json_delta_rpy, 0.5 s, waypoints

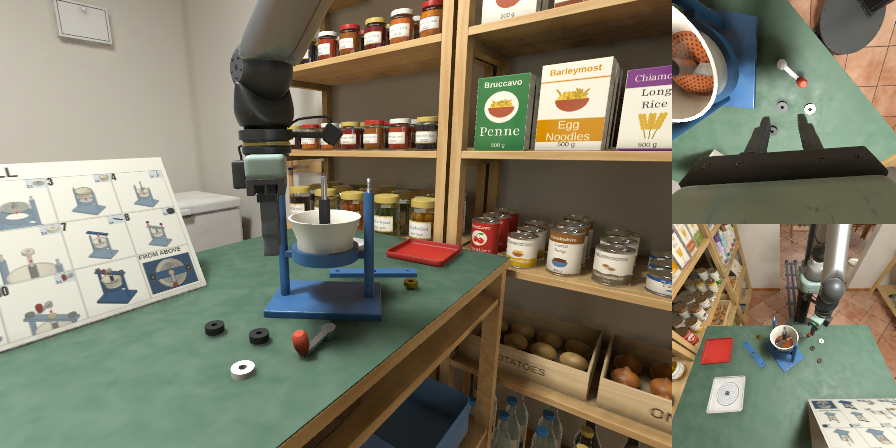R 555 -92 157, 0 0 -100, -74 67 0, 38. Base. Camera 166 212 292, 65 -73 -22, -75 -66 -2

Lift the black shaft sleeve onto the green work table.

{"arm": {"position": {"x": 34.3, "y": -129.1, "z": 111.1}, "rotation": {"roll": -0.3, "pitch": 0.2, "yaw": 1.9}}, "base": {"forward": -0.2, "left": 0.0, "turn_left": 0.0}}
